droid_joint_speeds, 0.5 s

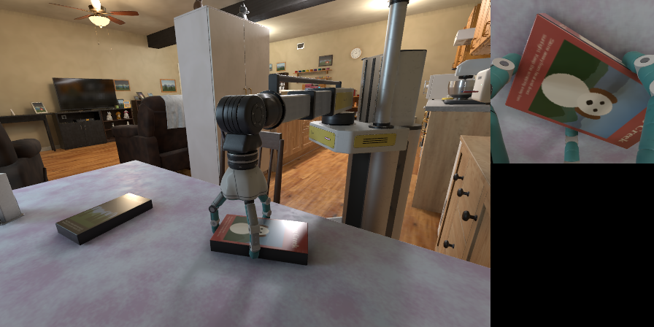R joints -49 171 171 0 -90 -109, 559 594 21, 0 0 -100, -93 36 0, 117, tips 0 -66 147, 60 33 147, -57 32 147. Torso joints 537. Camera 597 1009 302, -10 -95 -29, -99 11 -3

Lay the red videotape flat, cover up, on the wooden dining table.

[0.00, 0.000, 0.000, 0.00, 0.00, 0.00, 0.28, 0.000, 0.000, 0.000, -0.002, 0.003, 0.001, 0.003, 0.001, 0.000, 0.045]
